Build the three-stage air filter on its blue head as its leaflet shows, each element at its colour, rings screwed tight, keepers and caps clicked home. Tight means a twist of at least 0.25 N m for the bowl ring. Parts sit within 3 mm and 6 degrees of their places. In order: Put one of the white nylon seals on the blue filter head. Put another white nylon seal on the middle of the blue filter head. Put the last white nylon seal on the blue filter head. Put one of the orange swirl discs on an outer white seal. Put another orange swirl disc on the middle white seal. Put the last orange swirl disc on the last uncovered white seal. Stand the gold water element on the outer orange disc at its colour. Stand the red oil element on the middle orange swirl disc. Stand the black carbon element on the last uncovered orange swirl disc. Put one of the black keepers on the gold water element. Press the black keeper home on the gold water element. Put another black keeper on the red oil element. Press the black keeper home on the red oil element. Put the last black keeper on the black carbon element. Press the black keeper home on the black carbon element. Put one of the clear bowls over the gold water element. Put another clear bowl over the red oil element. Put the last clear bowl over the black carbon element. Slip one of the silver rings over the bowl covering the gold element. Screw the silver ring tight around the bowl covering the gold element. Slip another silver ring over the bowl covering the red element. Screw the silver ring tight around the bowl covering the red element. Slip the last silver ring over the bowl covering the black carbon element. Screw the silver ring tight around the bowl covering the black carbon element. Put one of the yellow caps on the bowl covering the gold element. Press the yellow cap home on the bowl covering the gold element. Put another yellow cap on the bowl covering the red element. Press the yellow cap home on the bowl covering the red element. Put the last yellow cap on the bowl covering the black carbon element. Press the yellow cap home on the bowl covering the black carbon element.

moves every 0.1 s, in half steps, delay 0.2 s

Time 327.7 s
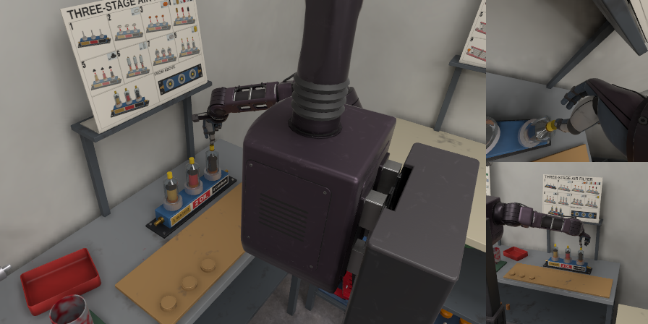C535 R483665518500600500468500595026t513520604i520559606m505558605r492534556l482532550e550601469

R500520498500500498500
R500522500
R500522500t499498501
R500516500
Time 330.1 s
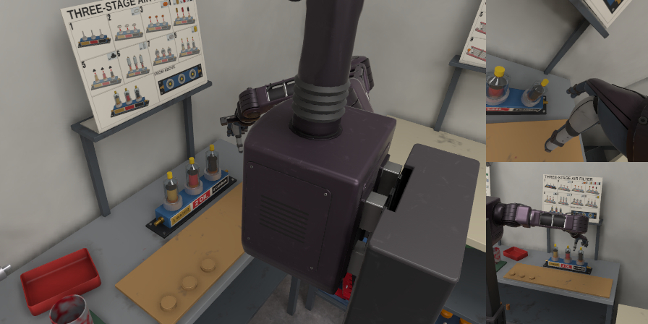C535 R505658501500600500468500595081t513489603i520590604m505590605r492534556l482532550e574589468

R521500482
R507500493
R500500498
hold
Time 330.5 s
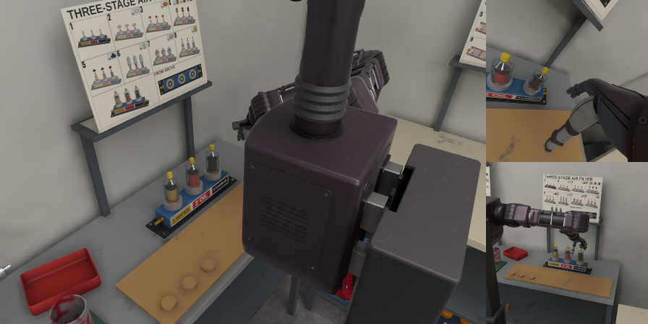C535 R512658496500600500468500595081t513489603i520589604m505590605r492534556l482532550e581585465

hold
hold
hold
hold
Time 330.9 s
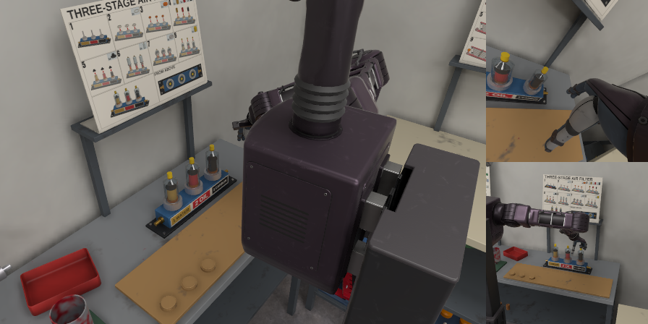C535 R512658496500600500468500595081t513489603i520589604m505590605r492534556l482532550e581585465

hold
hold
hold
hold
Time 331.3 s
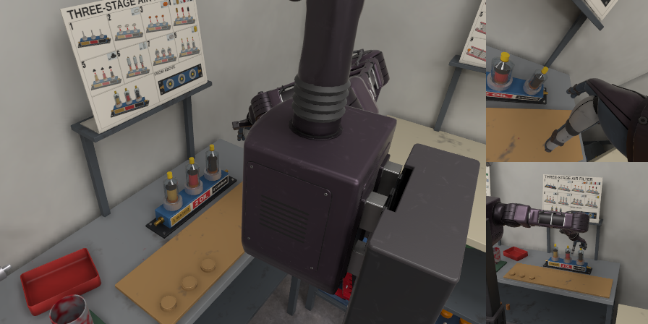C535 R512658496500600500468500595081t513489603i520589604m505590605r492534556l482532550e581585465

done
